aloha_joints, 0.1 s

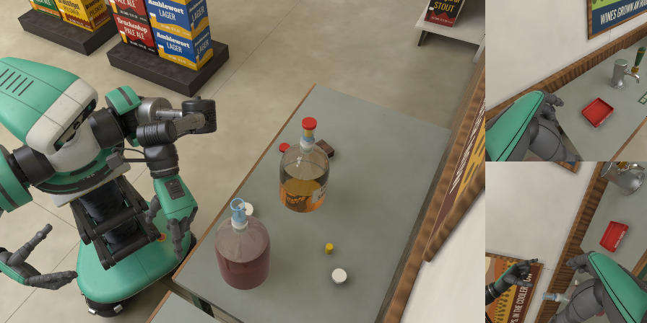R joints 41 55 6 132 -92 50 -70, 493 -136 424, 12 98 17, 94 -6 -34, 96, tips 15 -12 123, 21 106 124, 4 106 125, -13 107 122, -28 104 102. L joints 129 28 -65 71 -99 89 -122, 630 73 470, 5 -41 -91, -100 -10 -1, 71, tips 15 12 123, 15 -105 124, 6 -44 75, -10 -40 66, -21 -39 59. Torso joints 132. Base. Camera 1092 7 1252, -53 32 -79, 57 82 -5
[2.248, 0.488, -1.143, 1.235, -1.720, 1.548, -2.123, 0.74, 0.015, 0.012, 0.123, 0.015, -0.105, 0.124, 0.006, -0.044, 0.075, -0.010, -0.040, 0.066, -0.021, -0.039, 0.059, 0.715, 0.955, 0.111, 2.302, -1.598, 0.870, -1.225, 1.00, 0.015, -0.012, 0.123, 0.021, 0.106, 0.124, 0.004, 0.106, 0.125, -0.013, 0.107, 0.122, -0.028, 0.104, 0.102, 0.132, 0.000, 0.000, 0.000]

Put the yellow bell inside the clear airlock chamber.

[2.242, 0.514, -1.146, 1.237, -1.722, 1.558, -2.119, 0.54, 0.015, -0.003, 0.125, 0.015, -0.090, 0.125, 0.006, -0.043, 0.075, -0.010, -0.040, 0.066, -0.021, -0.039, 0.059, 0.717, 0.955, 0.109, 2.303, -1.600, 0.870, -1.224, 1.00, 0.015, -0.012, 0.123, 0.021, 0.106, 0.124, 0.004, 0.106, 0.125, -0.013, 0.107, 0.122, -0.028, 0.104, 0.102, 0.132, 0.000, 0.000, 0.000]
